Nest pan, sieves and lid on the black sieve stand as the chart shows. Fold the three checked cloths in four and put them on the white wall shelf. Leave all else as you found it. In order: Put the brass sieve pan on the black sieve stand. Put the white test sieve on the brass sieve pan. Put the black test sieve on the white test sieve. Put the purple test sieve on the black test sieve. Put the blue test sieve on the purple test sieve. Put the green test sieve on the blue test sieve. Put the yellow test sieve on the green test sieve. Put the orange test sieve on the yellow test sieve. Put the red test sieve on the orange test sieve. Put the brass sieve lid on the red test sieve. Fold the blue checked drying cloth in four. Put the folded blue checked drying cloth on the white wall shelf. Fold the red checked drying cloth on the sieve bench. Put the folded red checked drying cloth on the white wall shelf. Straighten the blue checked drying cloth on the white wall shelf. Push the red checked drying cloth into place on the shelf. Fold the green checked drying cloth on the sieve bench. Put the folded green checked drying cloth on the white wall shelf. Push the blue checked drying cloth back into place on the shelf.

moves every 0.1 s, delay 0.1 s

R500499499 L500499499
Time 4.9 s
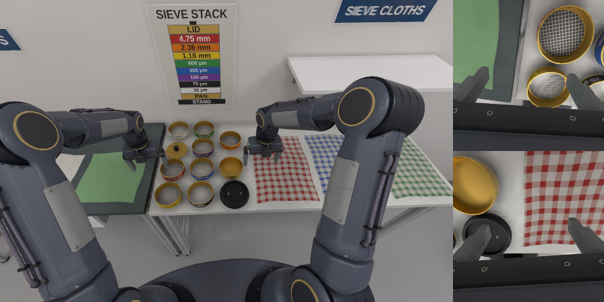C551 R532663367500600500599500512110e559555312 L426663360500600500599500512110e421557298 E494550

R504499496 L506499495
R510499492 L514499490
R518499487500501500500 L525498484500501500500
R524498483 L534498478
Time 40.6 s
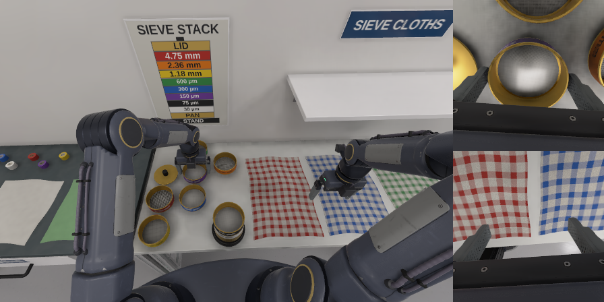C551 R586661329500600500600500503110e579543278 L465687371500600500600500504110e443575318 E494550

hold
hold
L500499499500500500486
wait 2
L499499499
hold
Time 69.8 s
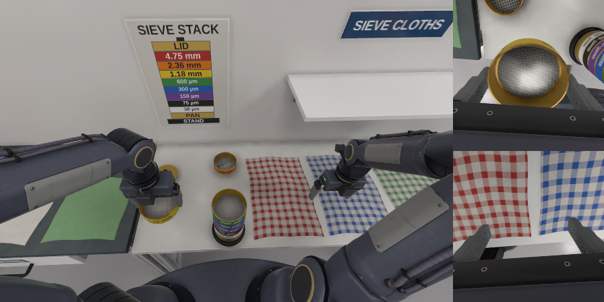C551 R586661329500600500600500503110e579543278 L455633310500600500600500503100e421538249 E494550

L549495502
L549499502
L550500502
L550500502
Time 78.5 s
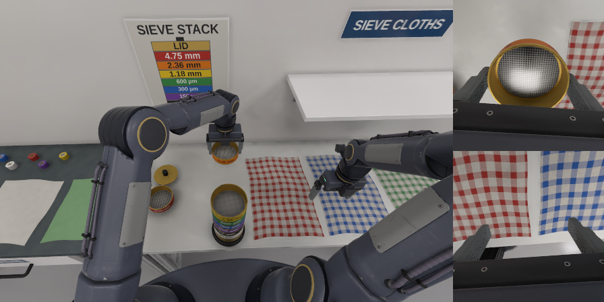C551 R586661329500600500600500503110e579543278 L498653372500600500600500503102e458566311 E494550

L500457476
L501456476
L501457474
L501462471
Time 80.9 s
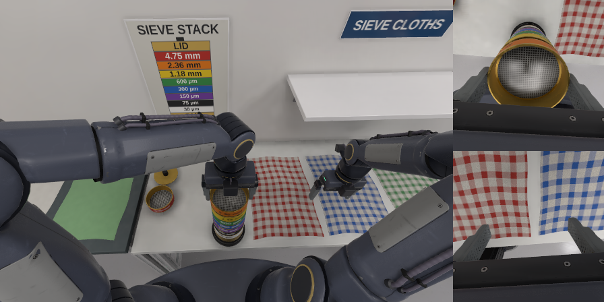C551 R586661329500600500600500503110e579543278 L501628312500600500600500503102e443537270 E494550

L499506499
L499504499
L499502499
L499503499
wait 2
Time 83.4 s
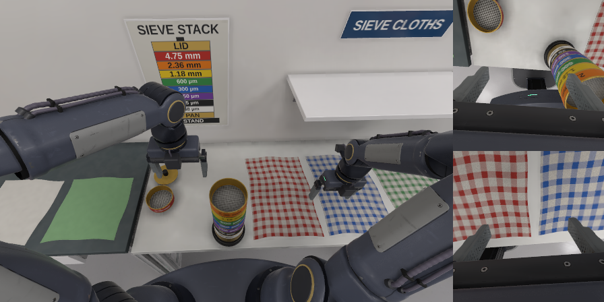C551 R586661329500600500600500503110e579543278 L467621325500600500600500503110e427537262 E494550

L472536510
L476538510
L477539510501500500500
L476539509
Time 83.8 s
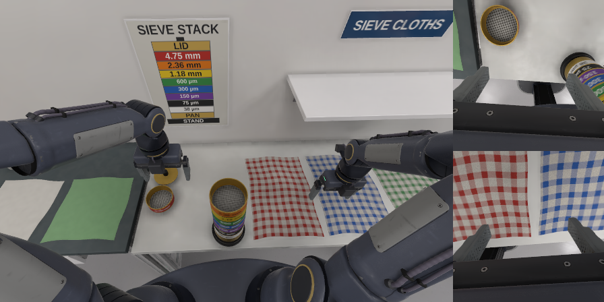C551 R586661329500600500600500503110e579543278 L454636331500600500600500503110e427539268 E494550

L476539509
L476540509
L477539509
L477540509
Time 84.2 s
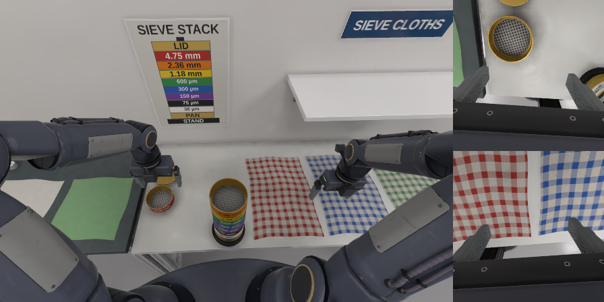C551 R586661329500600500600500503110e579543278 L444653335500600500600500503110e426543279 E494550

L481541507
L485542505
L490534503
L495523502
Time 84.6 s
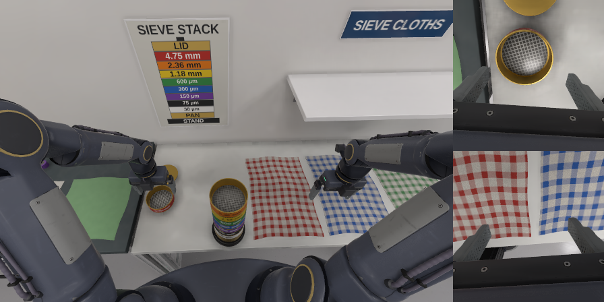C551 R586661329500600500600500503110e579543278 L435674339500600500600500503110e424553294 E494550

L498512500
hold
hold
hold
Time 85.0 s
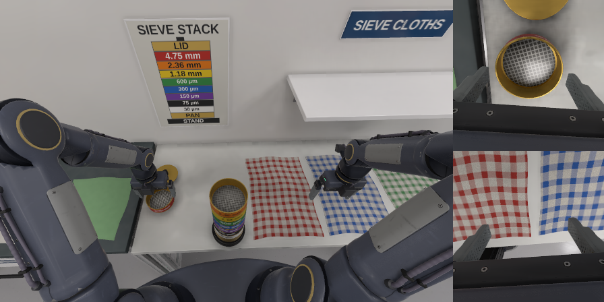C551 R586661329500600500600500503110e579543278 L434679339500600500600500503110e424555296 E494550

L500504500
L500509500
L500514500
L500517499
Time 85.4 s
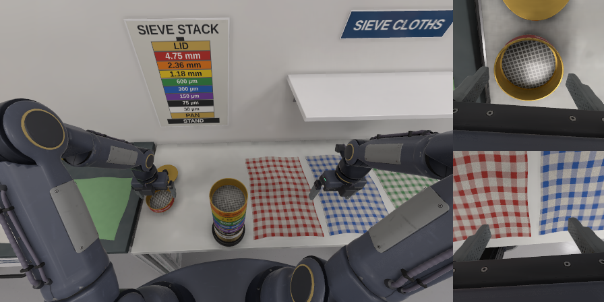C551 R586661329500600500600500503110e579543278 L434681339500600500600500503110e425557299 E494550

L500514499
L499510499
hold
L500501499
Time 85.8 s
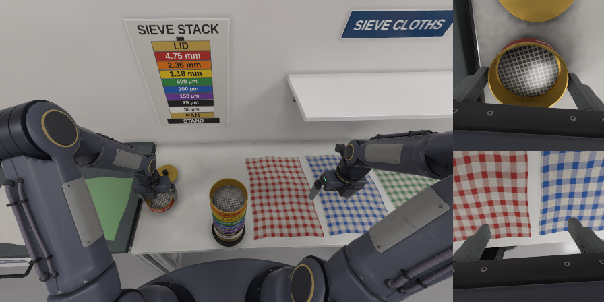C551 R586661329500600500600500503110e579543278 L434687339500600500600500503110e425560302 E494550

hold
hold
L499499499500500500486
hold
hold
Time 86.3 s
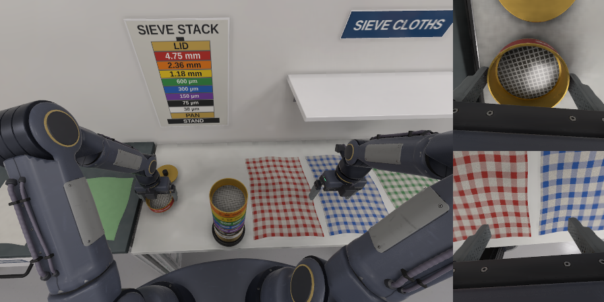C551 R586661329500600500600500503110e579543278 L434687339500600500600500503110e425560302 E494550

L500500499
L500500499500500500490
L500500499500500500490
L500500499500500500490
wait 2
L500488499
L500475499
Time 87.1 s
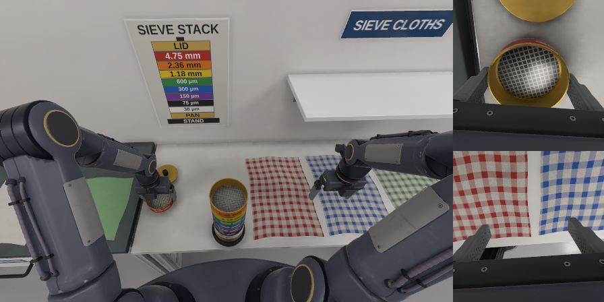C551 R586661329500600500600500503110e579543278 L434685339500600500600500503102e425558301 E494550

L502463498
L505455497
L509450496
L511452495
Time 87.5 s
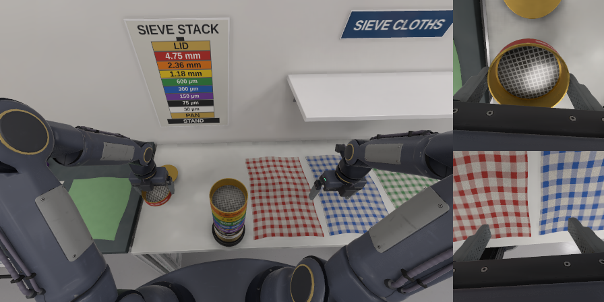C551 R586661329500600500600500503110e579543278 L437667338500600501600500503102e425549288 E494550

L513453494
L514452494
L514453494
L513453494
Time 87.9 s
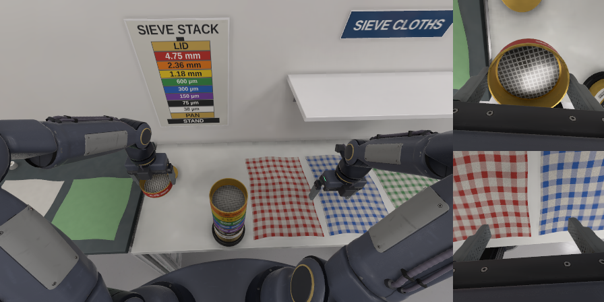C551 R586661329500600500600500503110e579543278 L443646336500600501600500503102e425542274 E494550

L513453494
L514452494
L514453493
L516456492
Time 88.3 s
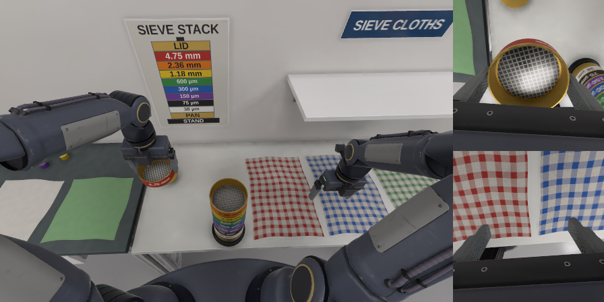C551 R586661329500600500600500503110e579543278 L448628334500600500600500503102e425539266 E494550

L526465488
L535476485
L541487483
L543497481
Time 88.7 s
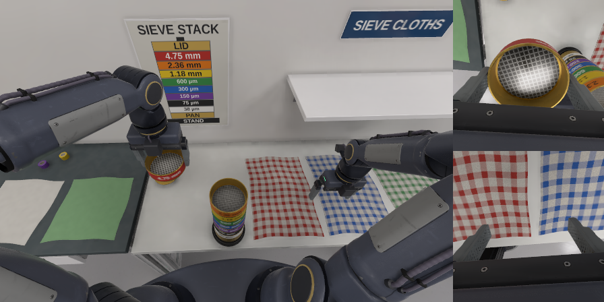C551 R586661329500600500600500503110e579543278 L461614329500600500600500503102e426538261 E494550

L545500480
L545499480
L545500480
L545500480
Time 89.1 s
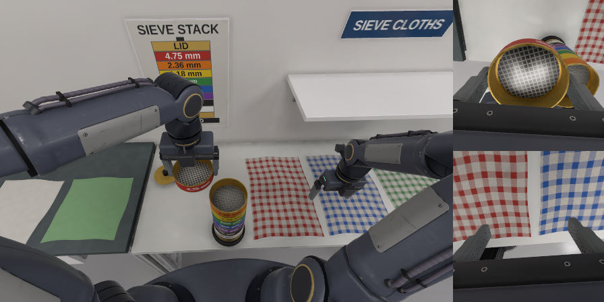C551 R586661329500600500600500503110e579543278 L483614320499600500600501503102e432537263 E494550

L546501480
L543504481
L528510487
L512514493
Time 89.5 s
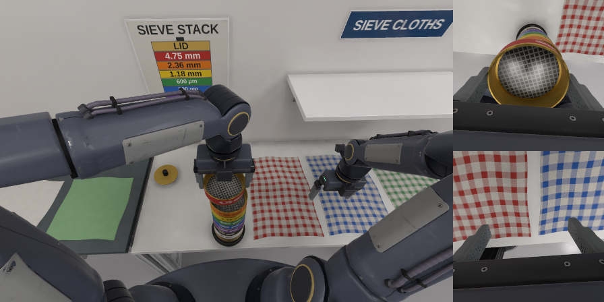C551 R586661329500600500600500503110e579543278 L500617313499600500600501503102e440537267 E494550

L503510497
hold
hold
hold
hold
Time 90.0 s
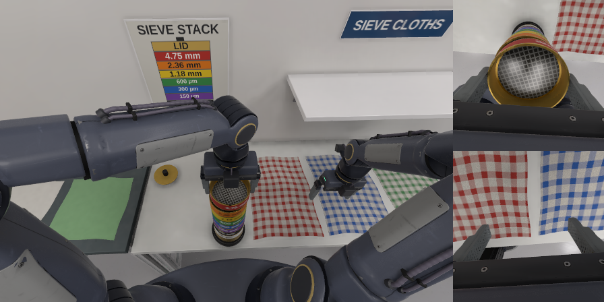C551 R586661329500600500600500503110e579543278 L501619312500600500600500503102e441537268 E494550

hold
L498499499
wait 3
L499501499
L499502499
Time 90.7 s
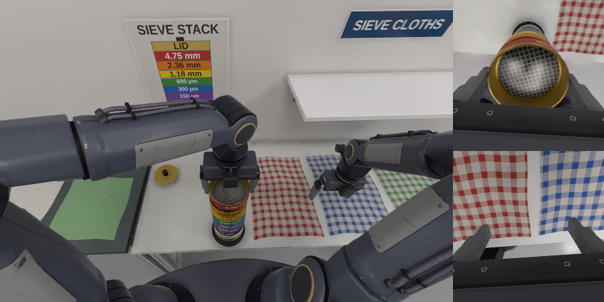C551 R586661329500600500600500503110e579543278 L501619312500600500600500503102e441537268 E494550

L499504499
L499505499
L499506499
L499506499
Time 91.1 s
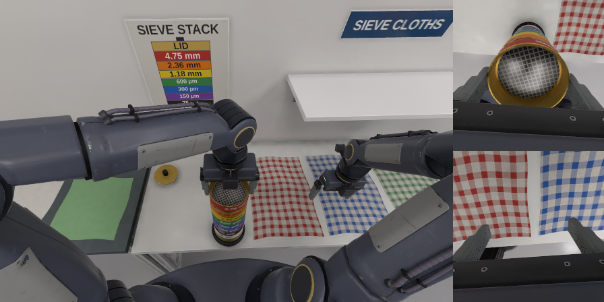C551 R586661329500600500600500503110e579543278 L501622312500600500600500503102e441537269 E494550

L499504499
L499502499
hold
hold
L499503499500500500510
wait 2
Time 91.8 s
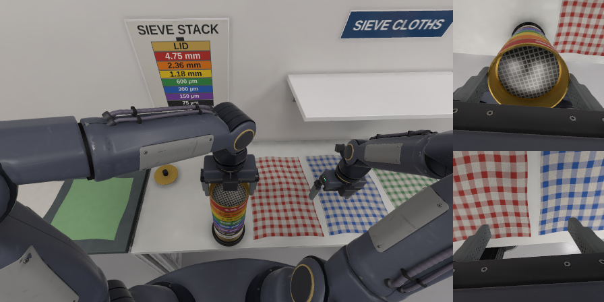C551 R586661329500600500600500503110e579543278 L501623313500600500600500503102e441537269 E494550

hold
hold
hold
hold
hold
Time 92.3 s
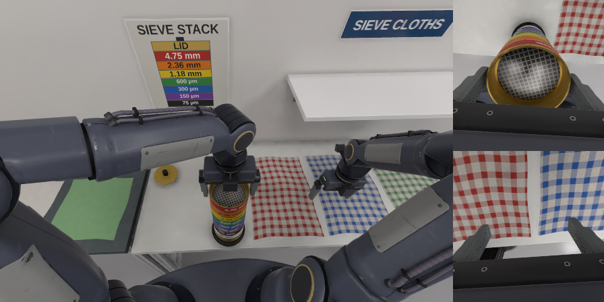C551 R586661329500600500600500503110e579543278 L501624313500600500600500503110e442537270 E494550

L499488498
L497476500
L489471508
L478473517
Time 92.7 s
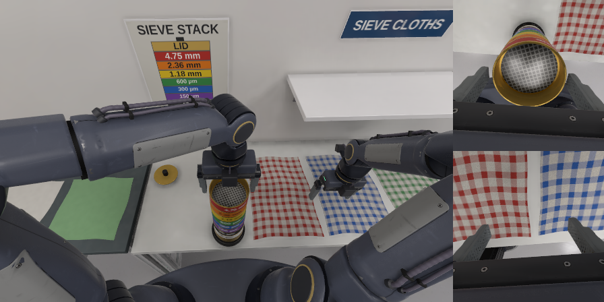C551 R586661329500600500600500503110e579543278 L499616314500600500600500503110e439537268 E494550

L468483525
L463494529
L462499530
L462501530
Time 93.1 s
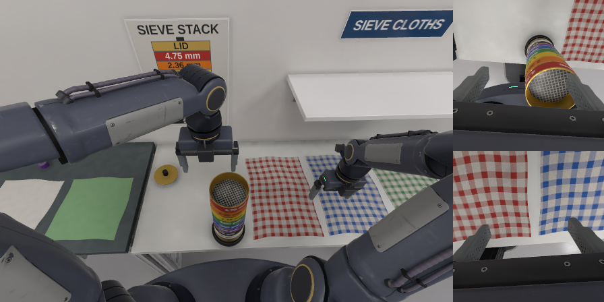C551 R586661329500600500600500503110e579543278 L486611325500600500600500503110e435537267 E494550

L463506530
L464514529500500500489
L468524525
L472531522501500500481
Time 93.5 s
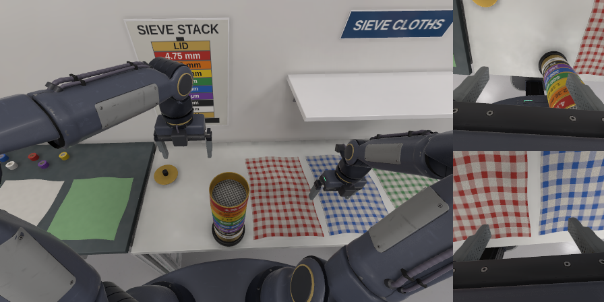C551 R586661329500600500600500503110e579543278 L471616338500600500600500503110e432539271 E494550

L474535520
L474537519500500501481
L474537519
L475536520501500500492
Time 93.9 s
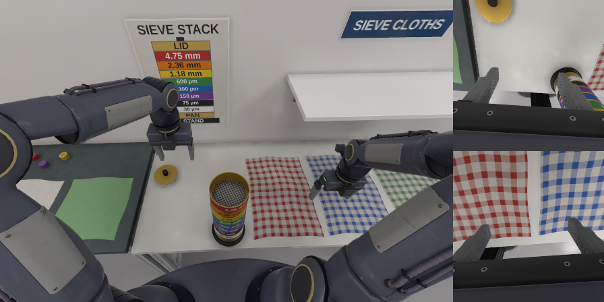C551 R586661329500600500600500503110e579543278 L459632347500600499600500503083e431542280 E494550

L475537520
L475537519501500500492
L475536519
L475536519501500500490
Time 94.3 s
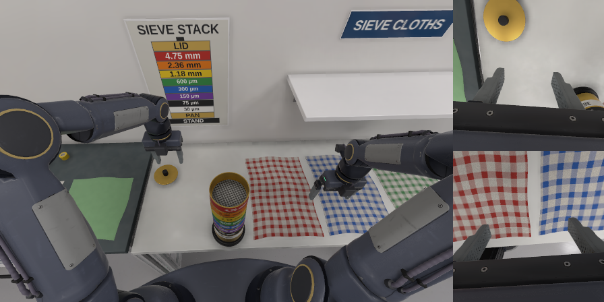C551 R586661329500600500600500503110e579543278 L448648356500600500600500503067e430549290 E494550

L474537520
L475537519
L479539517
L484539514
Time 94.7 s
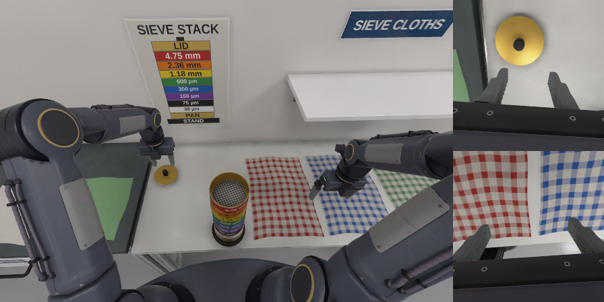C551 R586661329500600500600500503110e579543278 L438665365500600500600500503057e427558301 E494550

L489534510
L493524506
L497511502
hold
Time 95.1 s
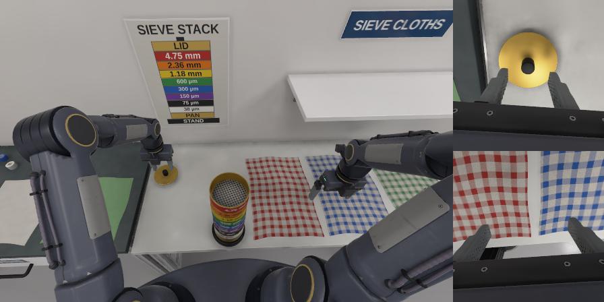C551 R586661329500600500600500503110e579543277 L433678369500600500600500503057e425568310 E494550

hold
hold
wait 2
L501499500
hold
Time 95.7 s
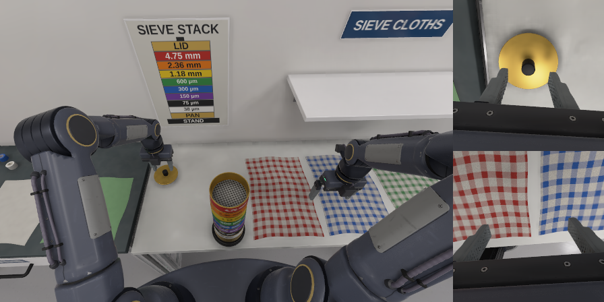C551 R586661329500600500600500503110e579543278 L433678369500600500600500503057e425568310 E494550

hold
hold
L499503499500500500496
L499506499500500500492
L499510500
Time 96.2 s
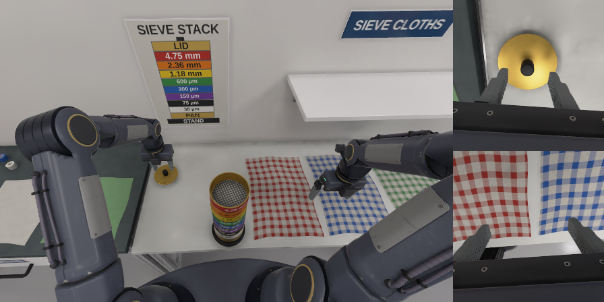C551 R586661329500600500600500503110e579543278 L434679370500600500600500503057e426569310 E494550

L500513500500499500486
L500513500
L500513499500500500496
L499510499
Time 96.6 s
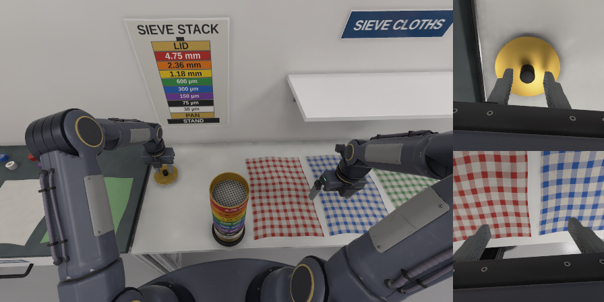C551 R586661329500600500600500503110e579543278 L434684370500600500600500503043e426572313 E494550

L499506499
hold
L500501499
hold
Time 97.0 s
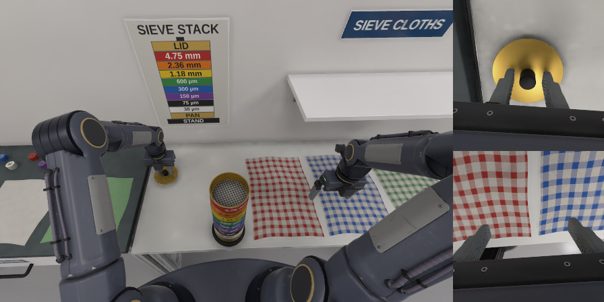C551 R586661329500600500600500503110e579543278 L434687370500600500600500503039e426574314 E494550

hold
L499499500500500500485
hold
L500499499
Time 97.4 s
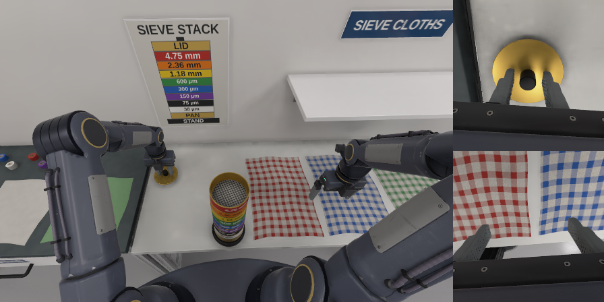C551 R586661329500600500600500503110e579543278 L433688370500600500600500503039e426574314 E494550

hold
hold
hold
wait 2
L500499499500500500485
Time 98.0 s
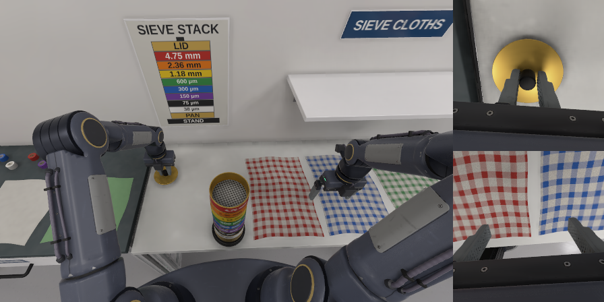C551 R586661329500600500600500503110e579543278 L434688370500600500600500503024e426574314 E494550

hold
hold
hold
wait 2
L499488499
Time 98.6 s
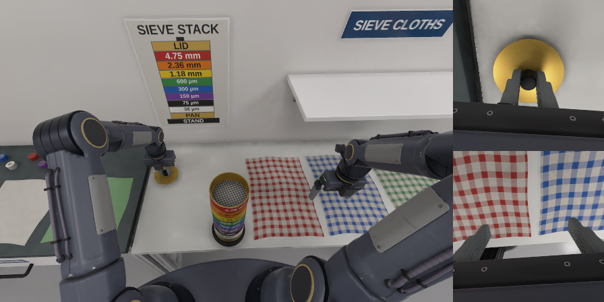C551 R586661329500600500600500503110e579543278 L434688370500600500600500503020e426574314 E494550

L500475498
L504463495
L509457492
L514455488e501474478
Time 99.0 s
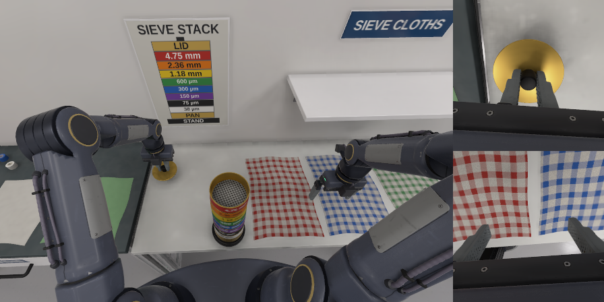C551 R586661329500600500600500503110e579543277 L435676369500600500600500503020e426568310 E494550

L518458484
L519458482
L520458482
L520459482
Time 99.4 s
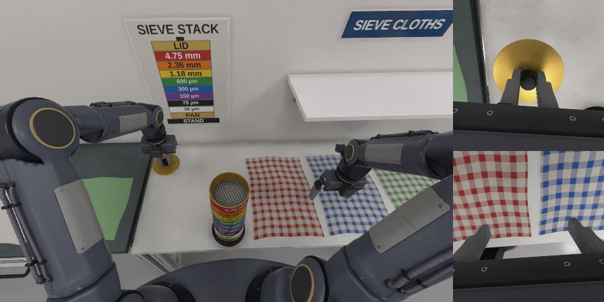C551 R586661329500600500600500503110e579543278 L443657362500600500600500503020e428556300 E494550

L520459483
L520459483
L520459482
L519459482
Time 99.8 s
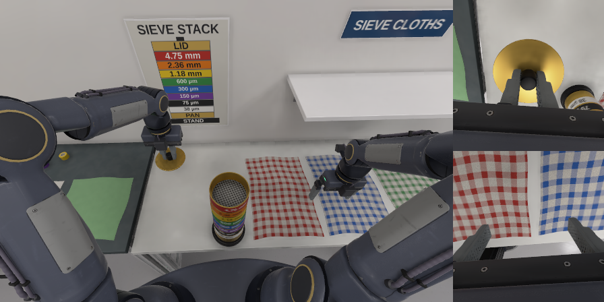C551 R586661329500600500600500503110e579543278 L453637354500600500600500503020e430546286 E494550

L519459482
L520458482
L520459482
L522461481
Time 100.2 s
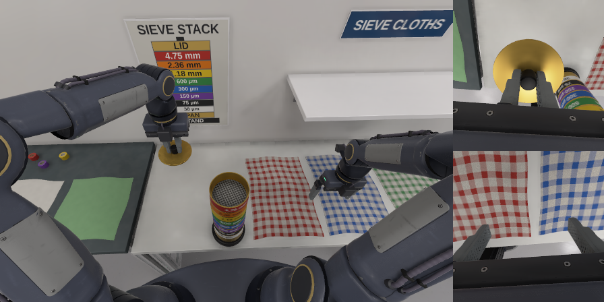C551 R586661329500600500600500503110e579543278 L462619347500600500600500503020e431541277 E494550

L524464479
L529475474
L533486470
L535495468
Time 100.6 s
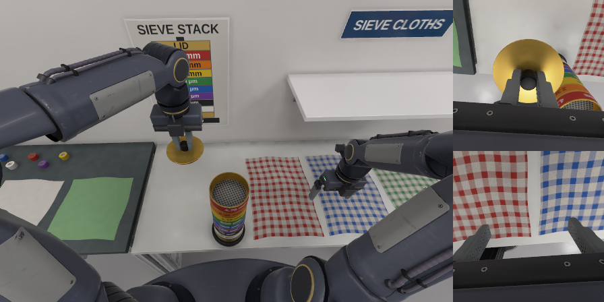C551 R586661329500600500600500503110e579543278 L472608338499600500600501503020e432539272 E494550

L536498467500500499500
L536499467
L536499468
L536501468
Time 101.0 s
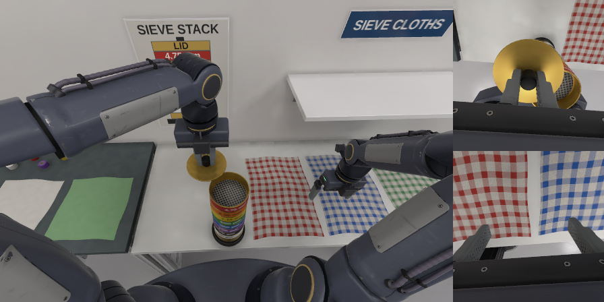C551 R586661329500600500600500503110e579543278 L488607324500600500600500503020e435537267 E494550

L534503468
L522508478
L510512489
L503509496
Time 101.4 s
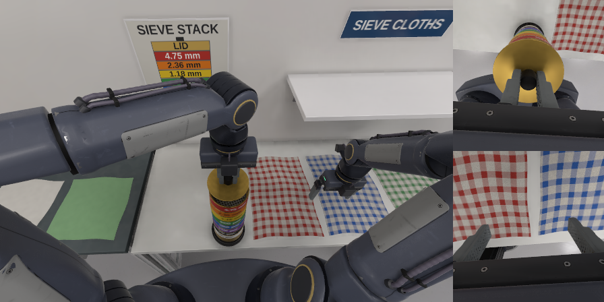C551 R586661329500600500600500503110e579543278 L501611313500600500600500503020e439537267 E494550

hold
hold
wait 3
L498499499
hold
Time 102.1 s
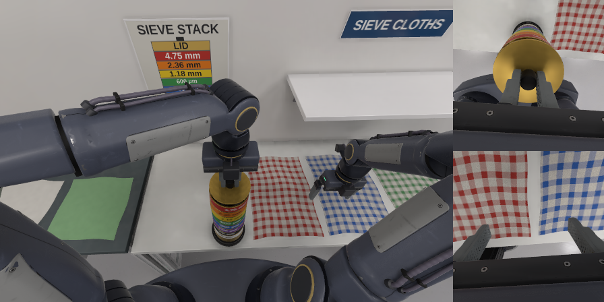C551 R586661329500600500600500503110e579543278 L501612313500600500600500503020e440537267 E494550

hold
hold
L499501499
L499502499
L499504498
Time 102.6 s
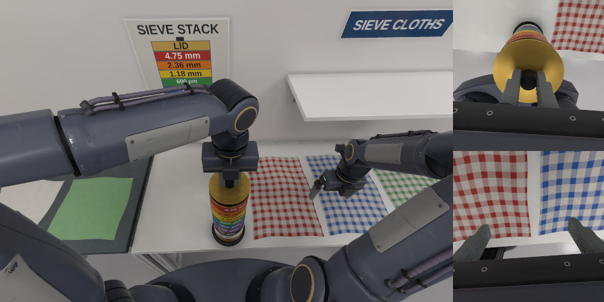C551 R586661329500600500600500503110e579543278 L501612313500600500600500503020e439537267 E494550

L499505498
L499505499
L499505499
L499505499
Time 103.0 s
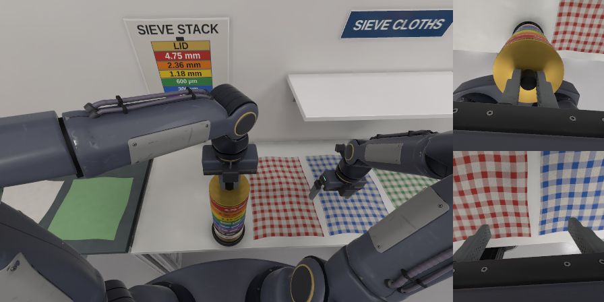C551 R586661329500600500600500503110e579543278 L501615313500600500600500503020e440537267 E494550

L499504499
L499504499
L499505499
hold
hold
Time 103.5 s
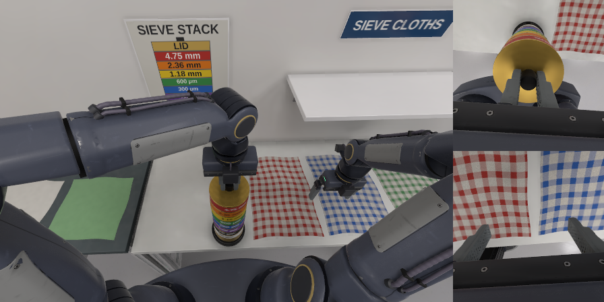C551 R586661329500600500600500503110e579543278 L501616313500600500600500503020e440537268 E494550

L499503498500500500510
L499500498500500500526
hold
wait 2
L499499499
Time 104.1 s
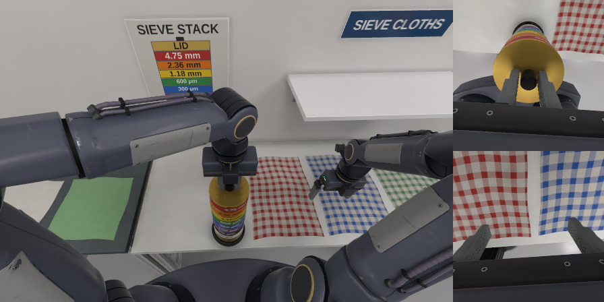C551 R586661329500600500600500503110e579543278 L501616313500600500600500503040e440537268 E494550

hold
hold
hold
L499492499
L499484499500500500506
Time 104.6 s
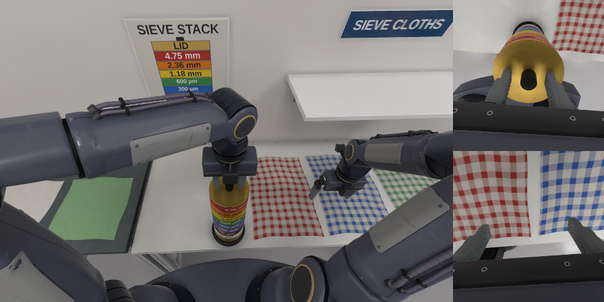C551 R586661329500600500600500503110e579543278 L501616313500600500600500503046e440537268 E494550

L499476498
L499472498500500500508
L499476499
L499484499
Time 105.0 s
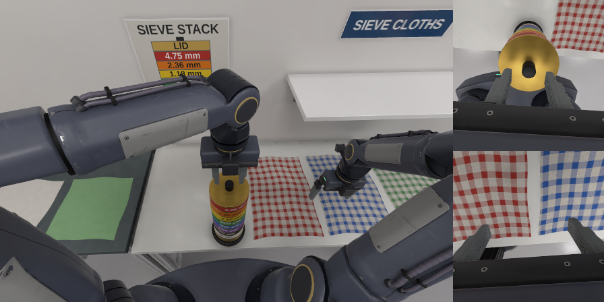C551 R586661329500600500600500503110e579543278 L501605313500600500600500503054e439536266 E494550

L499492499
hold
hold
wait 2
E491498
